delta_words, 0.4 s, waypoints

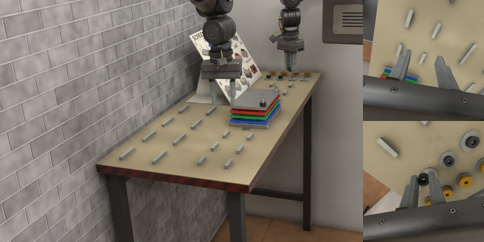R 419 506 1923, 0 100 0, -57 0 82, 19. L 87 426 1298, 0 100 0, -97 0 26, 44. Base. Camera 569, -3 35 94, 100 9 0

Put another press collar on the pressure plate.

R left 67 up 81 near 109 tipaway 0 close 4 L near 1
